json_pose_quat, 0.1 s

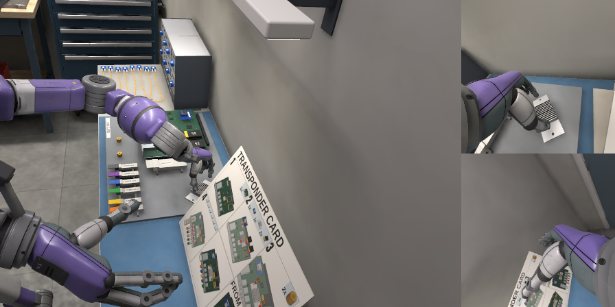R 421 -356 414, 86 43 -27, 35 -89 -30, 96, tips 15 -12 123, 21 106 124, 4 106 125, -13 107 122. L 618 126 60, 12 -13 -98, -74 -67 0, 39, tips 15 -10 125, 16 -84 125, 6 -44 74, -10 -40 66. Base. Camera 397 -669 815, 28 74 -61, 96 -26 11
{"right": {"position": [0.421, -0.356, 0.414], "rotation": [0.231, -0.793, -0.055, -0.560], "gripper": 0.096, "thumb": [0.015, -0.012, 0.123], "index": [0.021, 0.106, 0.124], "middle": [0.004, 0.106, 0.125], "ring": [-0.013, 0.107, 0.122]}, "left": {"position": [0.618, 0.126, 0.060], "rotation": [0.035, 0.910, -0.406, 0.080], "gripper": 0.039, "thumb": [0.015, -0.010, 0.125], "index": [0.016, -0.084, 0.125], "middle": [0.006, -0.044, 0.074], "ring": [-0.010, -0.040, 0.066]}, "base": [0.000, 0.000, 0.000]}

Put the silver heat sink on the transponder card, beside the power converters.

{"left": {"position": [0.618, 0.126, 0.045], "middle": [0.006, -0.044, 0.075], "ring": [-0.010, -0.040, 0.065]}}
